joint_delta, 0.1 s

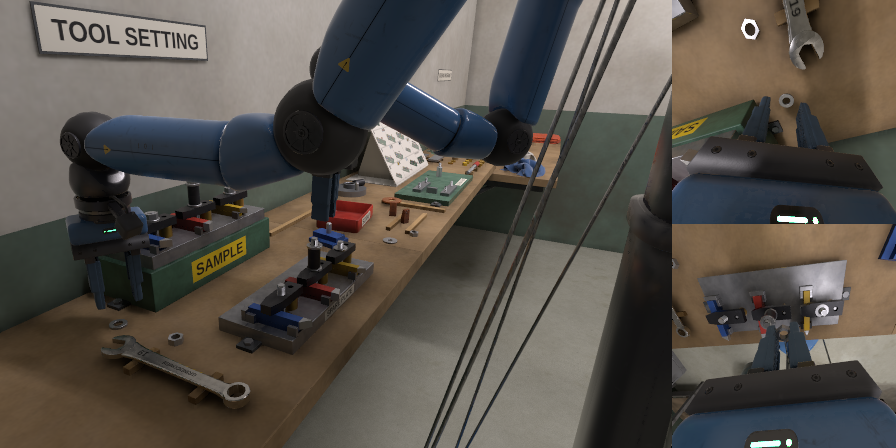R joints -40 4 112 0 -112 -145, 370 25 153, 5 4 -100, 8 -100 -3, 18. L joints 6 25 64 0 -89 -36, 584 265 56, 0 0 -100, 51 86 0, 38. Torso joints 826. Base. Camera 50 645 375, 41 -85 -33, -90 -44 3

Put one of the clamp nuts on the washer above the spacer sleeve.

R480524462505504352492 L500499501500500500500 B500500500
